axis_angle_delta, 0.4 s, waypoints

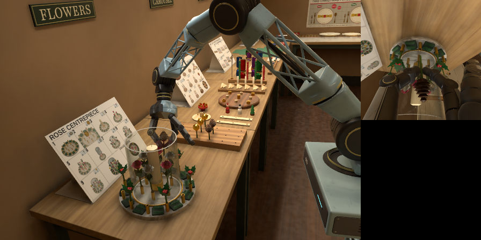R 702 -137 142, -6 53 -84, -100 -10 1, 3, tips 0 -13 176, 30 114 166, 0 13 178, -30 116 164. Camera 377 817 692, 23 -88 -41, -97 -22 -7

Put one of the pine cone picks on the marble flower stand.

position: 0.2 0.3 -1.2; rotation: 0.77 -0.64 0.05 0.5; gripper: 0.0; thumb: 0.0 0.1 -0.1; index: 0.0 0.5 -0.5; middle: 0.0 -0.2 -0.1; ring: 0.0 0.0 0.0
